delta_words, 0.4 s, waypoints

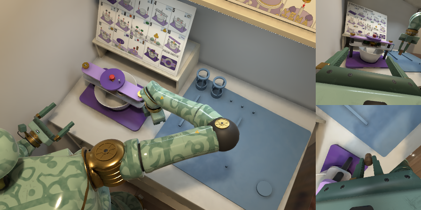R -51 1075 467, 0 100 1, 31 1 -95, 23. L -428 1046 476, 70 -4 72, 72 1 -70, 110. Base. Camera 2025, -4 90 44, 100 4 0

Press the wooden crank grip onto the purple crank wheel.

R left 84 up 118 away 80 cw 5 close 23 L right 0
